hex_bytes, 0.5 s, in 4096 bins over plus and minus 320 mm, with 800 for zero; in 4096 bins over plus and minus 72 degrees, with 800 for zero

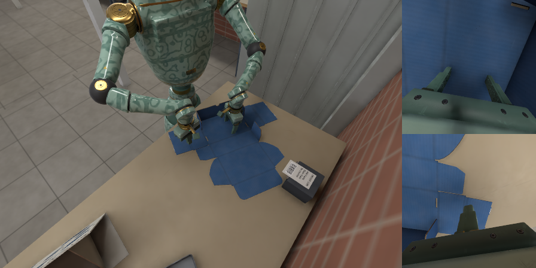R -70 761 506, 3 100 -3, -72 0 -70, 0. L 137 821 643, -7 100 -3, -34 0 94, 79. Base. Camera 836, -2 81 58, 100 2 0

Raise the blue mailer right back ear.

8928659797EE7BAA40FF380080080080080080047A800800800
